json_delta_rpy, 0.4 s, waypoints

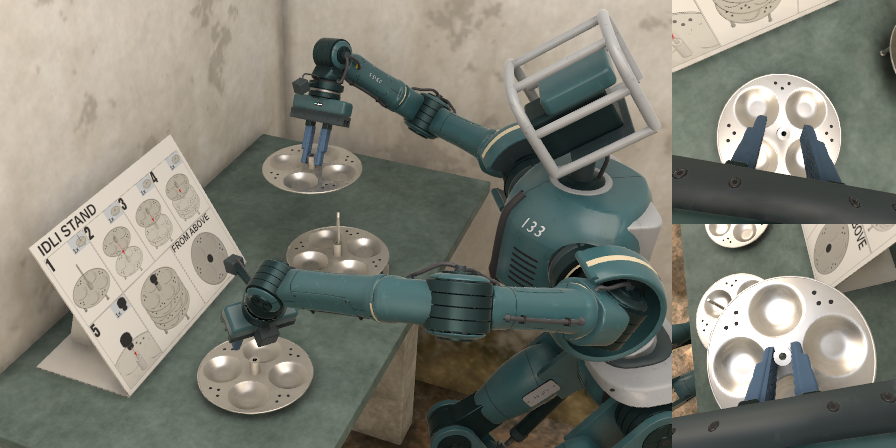R 449 -330 201, 24 44 -87, 88 -48 0, 17. L 588 74 90, 18 -47 -86, -94 -34 -1, 40. Base. Camera 572 1268 1090, -9 -83 -55, -99 11 0

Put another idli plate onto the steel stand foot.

{"right": {"position": {"x": -35.5, "y": 137.6, "z": -12.9}, "rotation": {"roll": -0.1, "pitch": -0.4, "yaw": 0.8}, "grip": 0.00}, "left": {"position": {"x": -0.3, "y": 0.0, "z": 0.2}}, "base": {"forward": 0.0, "left": -0.2, "turn_left": 0.0}}
